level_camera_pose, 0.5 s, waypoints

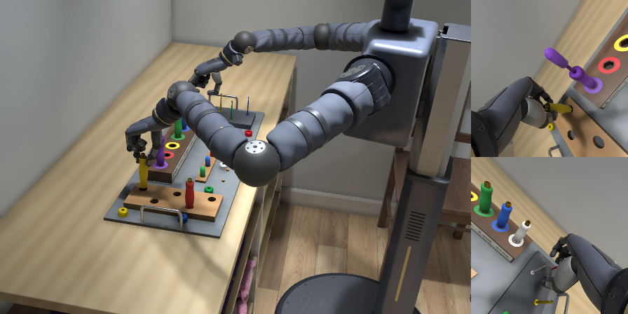R -72 751 1717, -13 99 0, -99 -13 -1, 12, tips 17 28 106, 17 66 108, 6 44 74, -10 40 66, -21 39 59. L -204 737 1253, -9 98 -19, 89 -1 -45, 7, tips 15 -30 124, 16 -60 125, 6 -44 70, -10 -40 61, -21 -39 56. Base. Camera 854, 2 50 87, 100 -5 0
R482688679487599500401487499012t500500500i500500500m500500500r500500500l500500500 L449684563491598481589499455007t500500500i500500500m500500500r500500500l500500500 B500500500

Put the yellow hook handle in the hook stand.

R482688679487599500401487499013t500499501i500501500 L463662574491598481589499455000t502479493i504520492m500500495r500499495l500499497
